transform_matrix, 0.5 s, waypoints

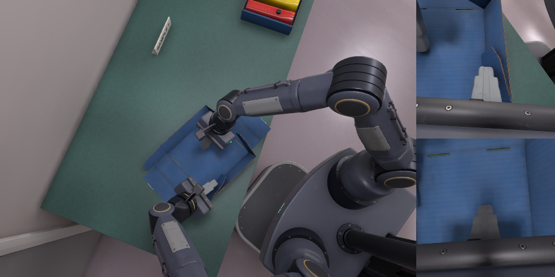R 492 65 17, 5 49 -87, 99 -12 0, 0. L 394 145 37, -16 -69 -71, -97 22 0, 0. Base. Camera 375 175 972, 13 -14 -98, -77 -64 -1
right matrix: 0.103 0.993 0.052 0.492 0.866 -0.115 0.486 0.065 0.489 -0.005 -0.872 0.017; gripper: 0.000
left matrix: -0.157 -0.975 -0.159 0.394 -0.691 0.223 -0.688 0.145 0.706 0.002 -0.709 0.037; gripper: 0.000
base: 0.000 0.000 0.000

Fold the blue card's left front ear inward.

right matrix: 0.103 0.993 0.054 0.493 0.867 -0.116 0.484 0.066 0.487 -0.003 -0.873 0.012
left matrix: -0.134 -0.981 -0.138 0.402 -0.695 0.193 -0.693 0.146 0.706 0.003 -0.708 0.068
